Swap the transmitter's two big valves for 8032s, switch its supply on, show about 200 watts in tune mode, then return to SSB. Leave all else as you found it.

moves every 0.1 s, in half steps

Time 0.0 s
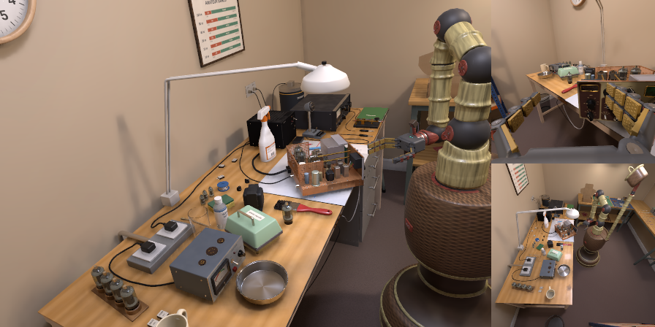C527 R609661542406507467467504594132e674552560

R502498498
R502494498
R502488498e500492500
R502478498e500482500
R502470498e500472502
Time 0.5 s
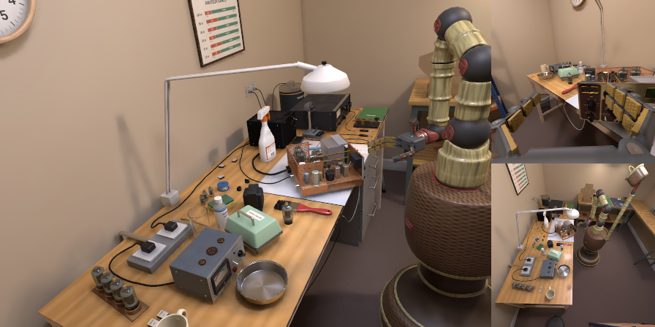C527 R609659542406507467467504594132e674550560

R502460500e500464500
R502452500e499454496
R502444498e498448490
R500446498e499448494
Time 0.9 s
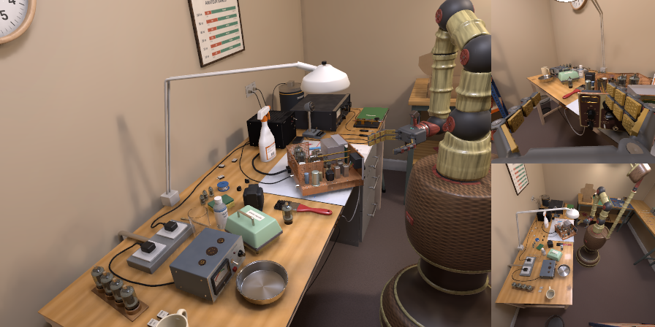C527 R609650542406507467467504594132e674541558

R500448498e500452498
R502450500e500452500
R502450500e500454500
R502450498e500454502
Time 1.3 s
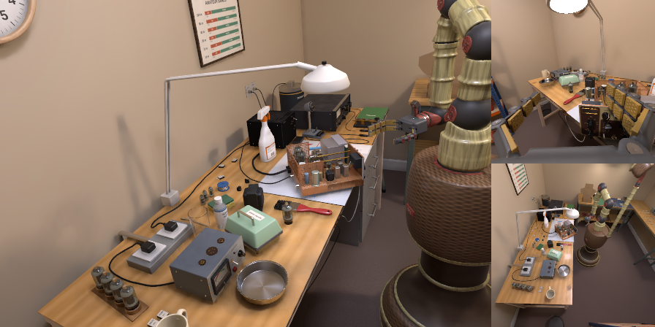C527 R609640542406507467467504594132e674531558

R502450498e500454502
R502450498e500452500
R502452500e500456502
R502454498e501458504
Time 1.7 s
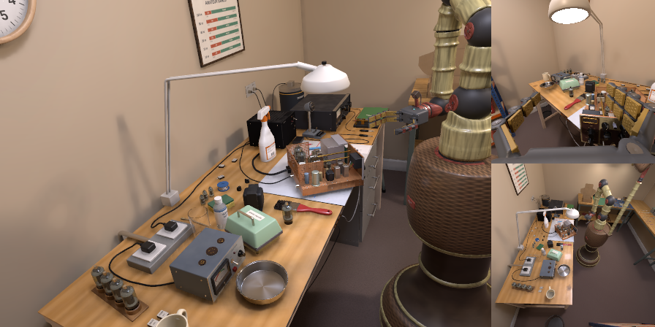C527 R609631542406507467467504594132e674522558

R502454498e500456502
R502454498e500456502
R502452498e500454500
R502452498e500456502
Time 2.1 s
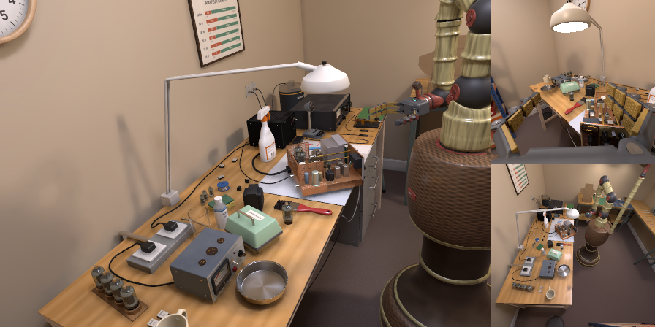C527 R609622542406507467467504594132e674513558

R502452500e500456500
R502456500e500458502
R502458498e500462502
R502456498e500460500
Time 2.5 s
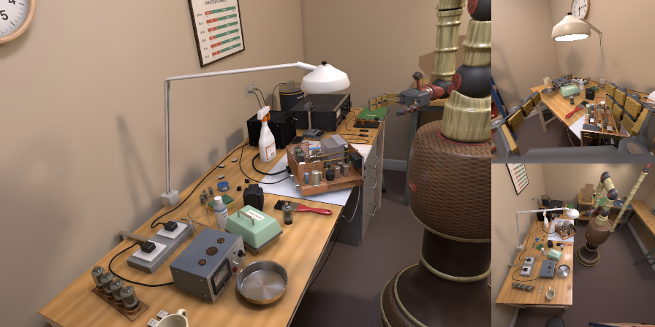C527 R609613542406507467467504594132e674504558

R502454498e500458498
R502456498e500458500
R502458498e500462502
R502458498e500462502
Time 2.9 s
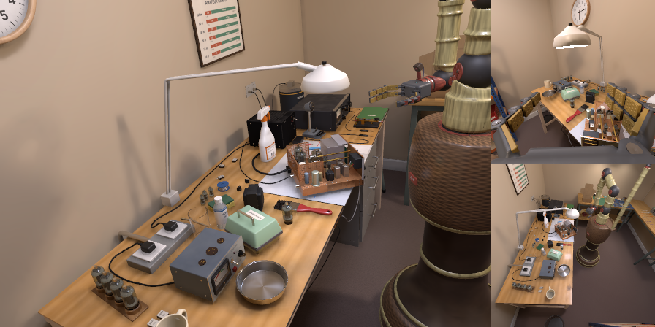C527 R609605542406507467467504594132e674496558

R502458498e500462502
R502460498e500462502
R502462498e500464502
R502464498e500466502
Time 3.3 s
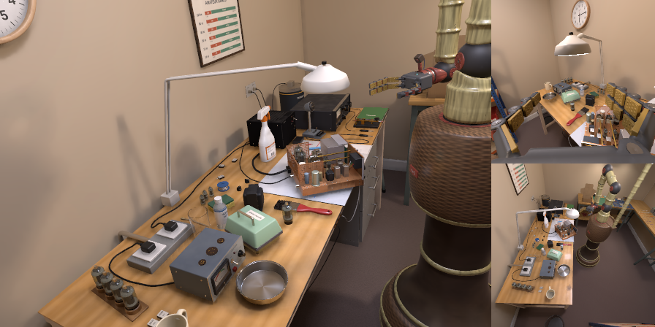C527 R609598542406507467467504594132e674488558

R502468498e499472506
R502478498e500480512
R502488498e500490510
hold
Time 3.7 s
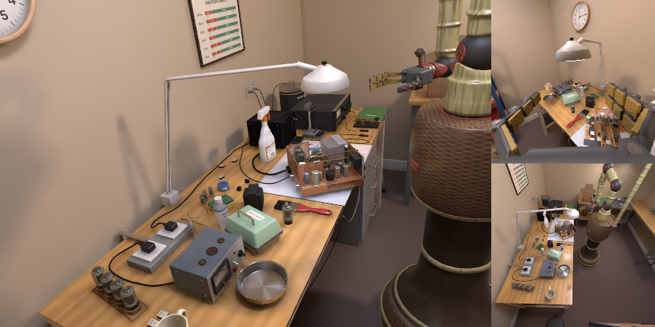C527 R609593542406507467467504594132e674484560

hold
R488506504522490496460
R473516509543478493460
R456526516567464491460
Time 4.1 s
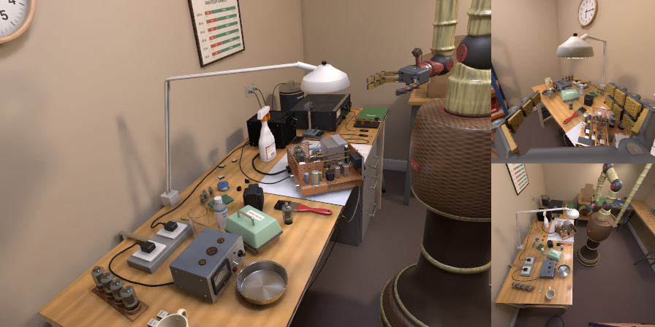C527 R607595543409514462461492592132e670482557

R446534519581458488500
R442540526591452489500
R440542526594450492460
R436544531595446496460
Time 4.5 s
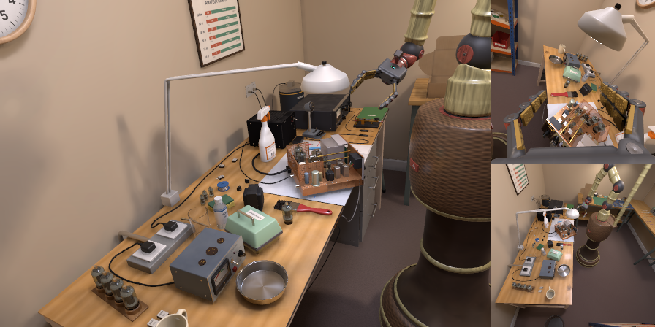C527 R594604547425545451434451556110e660475544

R433544534593444499460
R427548539591438499460
R423550539587434502460
R422552542582428503462
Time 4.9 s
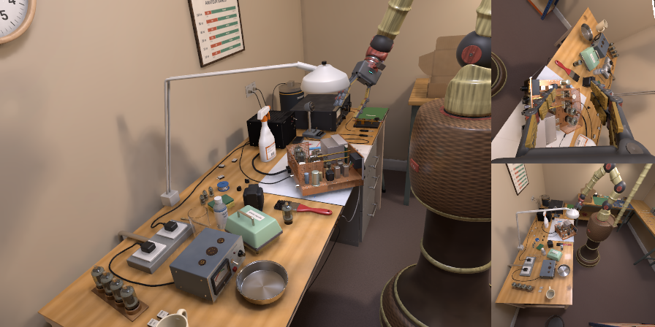C527 R579614554445573460424436487073e653475537

R424552541575424502500
R426552543569418503500
R430552540565412503500
R435552537557408503500
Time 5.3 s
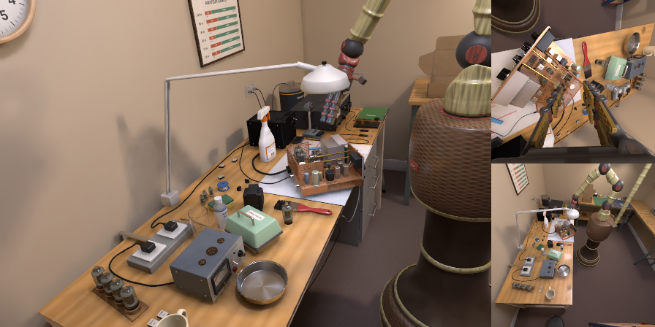C527 R564625562462589473452457423044e640480539

R441548532553404499500
R450546529546402498500
R454542526542400497500
R463538522536398496500
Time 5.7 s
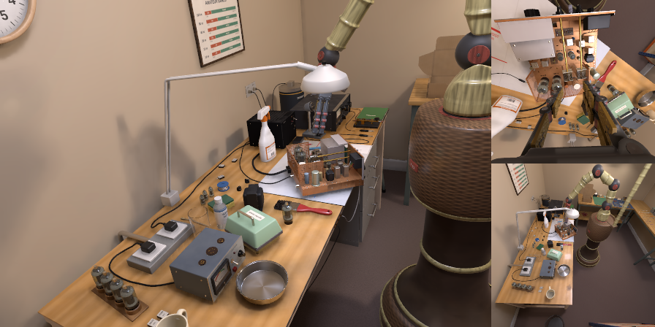C527 R553635568478596483515486402044e625488543

R467534522534398494500
R471532521529396493500
R471530519525396494500
R473528519521396494500
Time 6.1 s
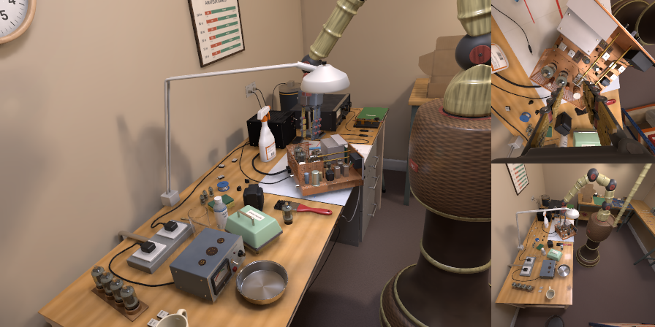C527 R546643572492599492577501436044e614495544

R474526516519396495500
R476524516515396495500
R476524512510402496500
R482522511506416497500
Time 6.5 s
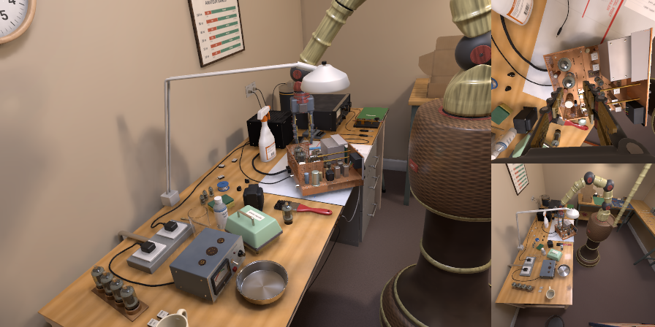C527 R540648576499600499600501502044e606502545

R485516509504436497500
R491508506504458499500
R496500501502478500500
R502498498500490500500
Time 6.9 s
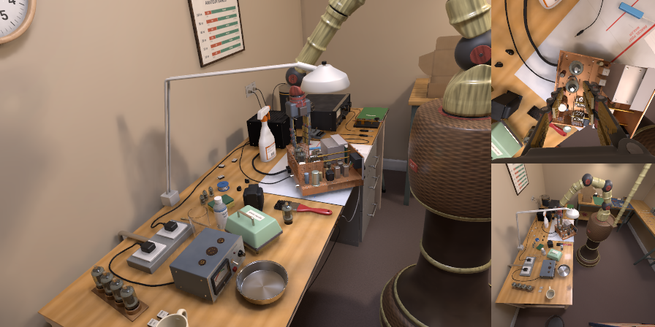C527 R538651577500600500594500535044e603505546

hold
hold
hold
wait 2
R504494497
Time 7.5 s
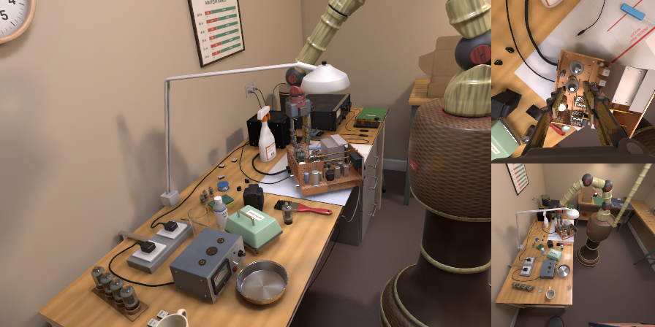C527 R538651577500600500593500537044e603505546

hold
R504494497
hold
hold
R501518492
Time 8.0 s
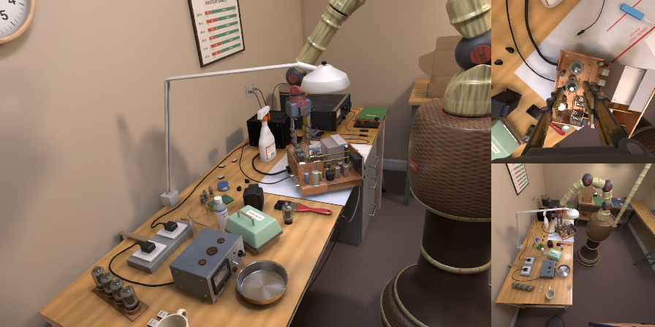C527 R538651577500600500593500536044e603505546

R500540488
R502556488
R499552494502500502482
R502544498
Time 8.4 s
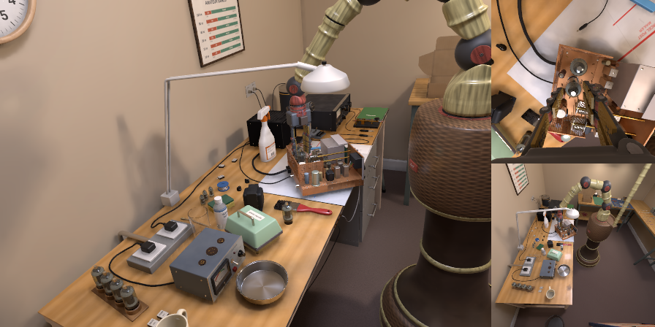C527 R538662576500600500593500536044e600511546

R504532497
R502514500
hold
hold
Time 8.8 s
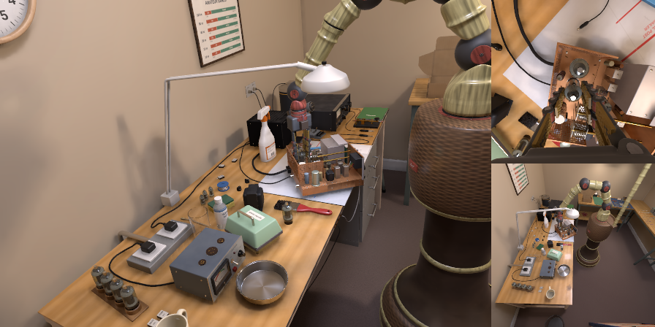C527 R538666576500600501593500536037e598514547

hold
hold
hold
R504488497498500500500
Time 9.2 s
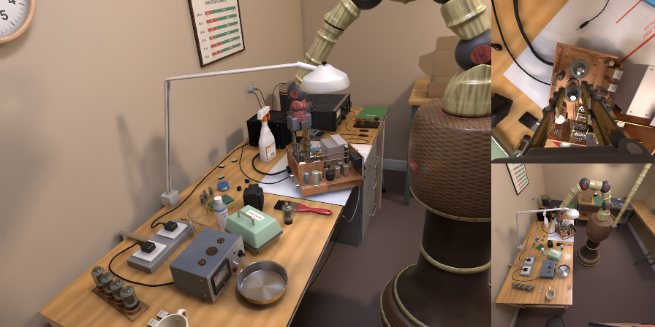C527 R538666576500600501593500536036e598514547

R504482497
R504472497
R504460497
R504446497
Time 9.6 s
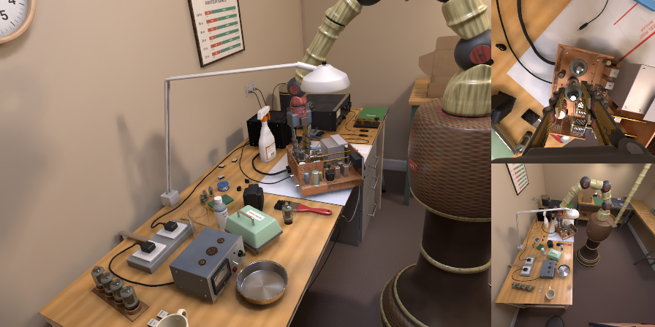C527 R538661576500600500593501536036e600511547

R502436498
R500414498
R503404495498502502500
R519412479490506512500
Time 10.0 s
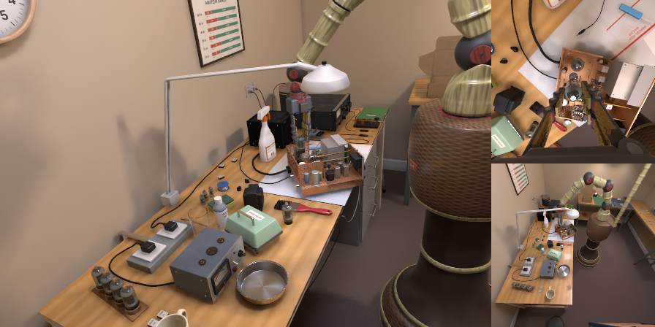C527 R538645575498600499594502535036e606501544

R536432460483512521500
R554454434476524528500
R565468418475536531500
R571480405476540526500
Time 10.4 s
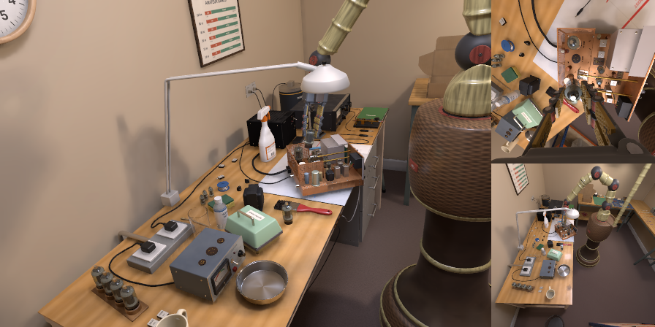C527 R549636562477596487596525516036e622490539

R571484401479538522500
R566490396481532519500
R559498391485526517500
R553506384486522513500
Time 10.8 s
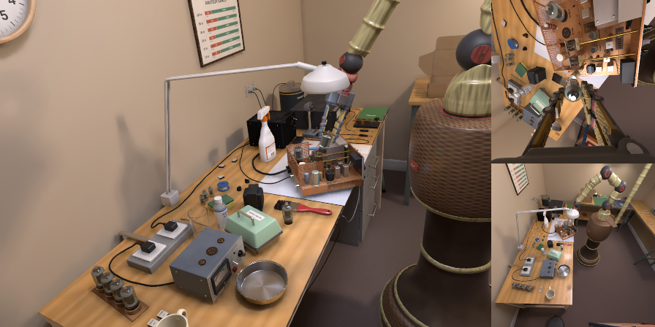C527 R561635542462591483592538492036e641486528

R546514373489514510500
R536520366489506508500
R523524362491496506500
R513524362492490503500
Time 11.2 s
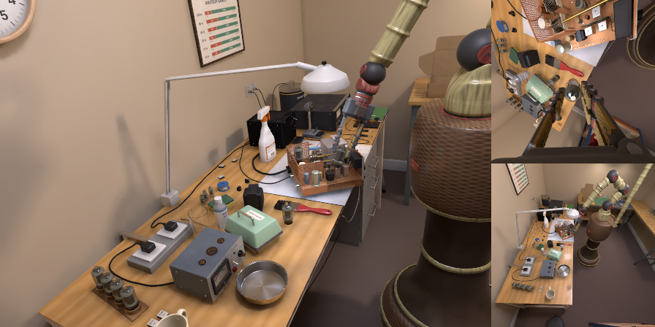C527 R567639515457588480590541487036e654491517

R501522362494484501500
R495520361496478501500
R485516363498472498500e459516474
R475514364499468496500
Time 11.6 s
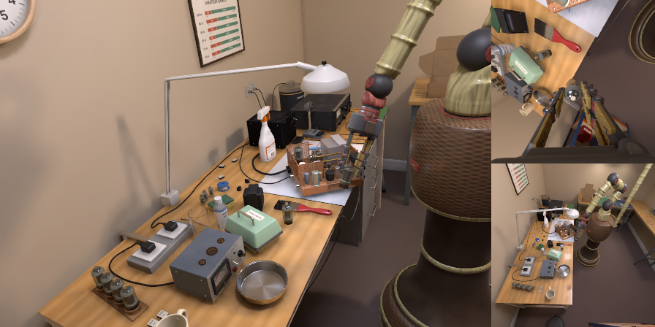C527 R565644488461588473592540500036e653496511

R456512370501464496500e417514463
R441518378505464495500e410526458
R425522401505464495500
R412524422507466493500
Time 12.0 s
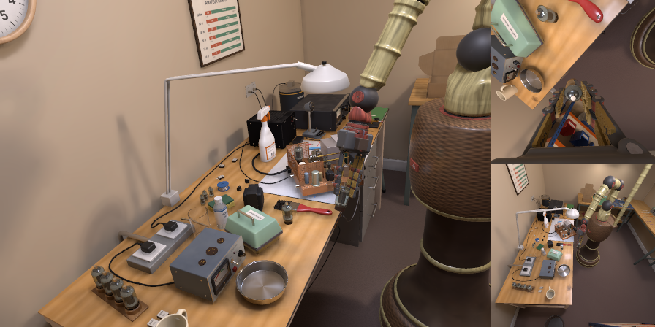C527 R553648465472591469590536523036e634499503

R400536446507466491500
R390544460509466490500
R396550473512468488500
R408548485516470489500
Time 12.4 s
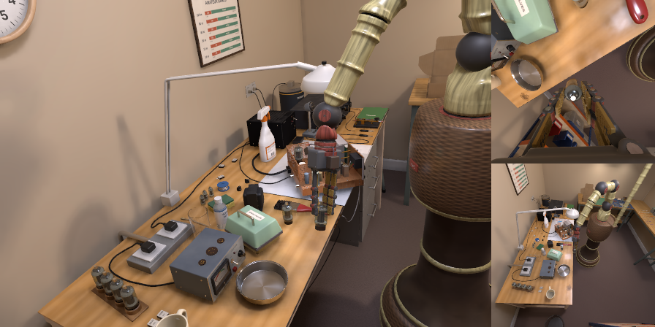C527 R533657457487595471586526545036e608506495

R420546493518474489500
R431544497523478490500
R439548500531482493500
R443554499537486494500
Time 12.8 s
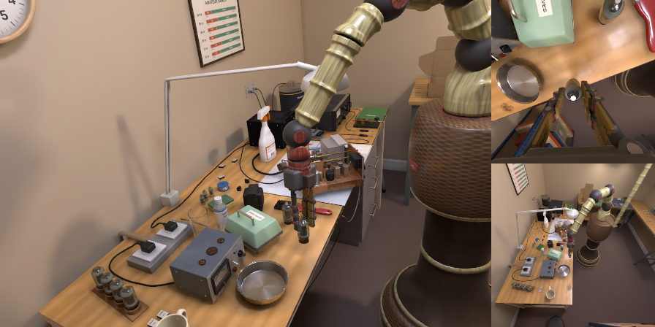C527 R520668456498599487579509561036e590518488

R455558499532492497500
R474556500520496499518
R494546503
R503526504502500502500
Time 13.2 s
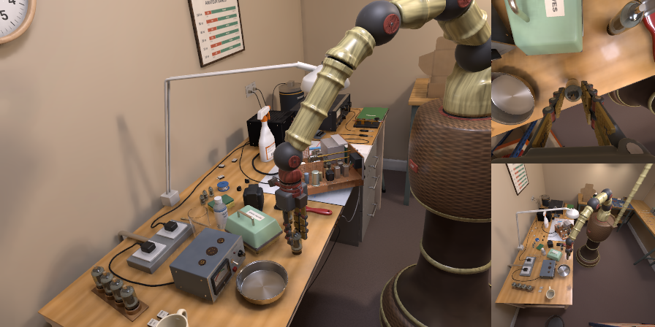C527 R515679456501600500577500564036e583531481

R503510504
hold
Re532550511
hold
